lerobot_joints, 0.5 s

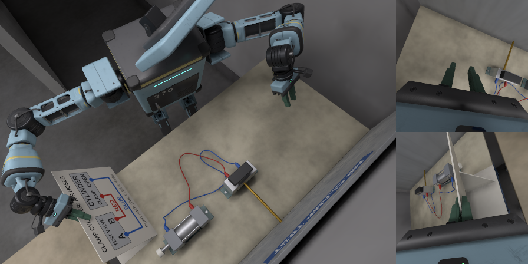R joints 90 97 -71 91 -49 63 -16, 444 -538 238, 52 51 -68, 18 -85 -50, 3. L joints 130 71 -89 124 81 -96 -109, 449 361 315, 45 16 -88, 34 -94 0, 30. Torso joints 471. Base. Camera 757 -149 1134, -41 14 -90, 48 87 -8
{"right_j1.pos": 89.6, "right_j2.pos": 96.7, "right_j3.pos": -70.9, "right_j4.pos": 90.9, "right_j5.pos": -49.0, "right_j6.pos": 62.6, "right_j7.pos": -16.0, "right_grip.pos": 3, "left_j1.pos": 130.2, "left_j2.pos": 70.6, "left_j3.pos": -88.9, "left_j4.pos": 124.1, "left_j5.pos": 81.4, "left_j6.pos": -95.8, "left_j7.pos": -108.7, "left_grip.pos": 28, "t1.pos": 471.3, "forward.pos": 0.0, "left.pos": 0.0, "turn_left.pos": 0.0}

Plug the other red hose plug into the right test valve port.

{"right_j1.pos": 90.8, "right_j2.pos": 96.6, "right_j3.pos": -67.6, "right_j4.pos": 91.0, "right_j5.pos": -50.6, "right_j6.pos": 65.9, "right_j7.pos": -12.7, "right_grip.pos": 0, "left_j1.pos": 130.2, "left_j2.pos": 70.7, "left_j3.pos": -88.9, "left_j4.pos": 124.1, "left_j5.pos": 81.4, "left_j6.pos": -95.8, "left_j7.pos": -108.8, "left_grip.pos": 28, "t1.pos": 471.3, "forward.pos": 0.2, "left.pos": -0.2, "turn_left.pos": 0.0}
